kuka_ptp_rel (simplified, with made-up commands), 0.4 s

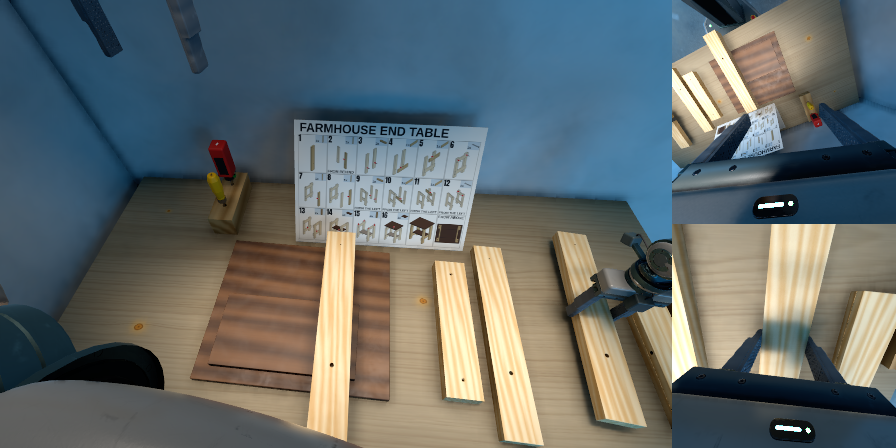R joints 51 52 -72 77 -111 71 16, 606 -455 45, 1 0 -100, 14 -99 1, 74. L joints 124 66 -92 111 115 -111 50, 469 399 590, 0 0 -100, 0 100 0, 128. Torso joints 805. Base. Head 19 53. Camera 127 24 801, 57 19 -80, 32 -95 0

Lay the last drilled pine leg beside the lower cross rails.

R: PTP_REL {A1 -3.06, A2 4.34, A3 0.07, A4 0.72, A5 1.32, A6 -3.57, A7 -6.18}
R: GRIP(64.0)
L: PTP_REL {A1 -0.09, A2 -0.01, A3 -0.04, A4 -0.16, A5 -0.09, A6 0.03, A7 -0.17}
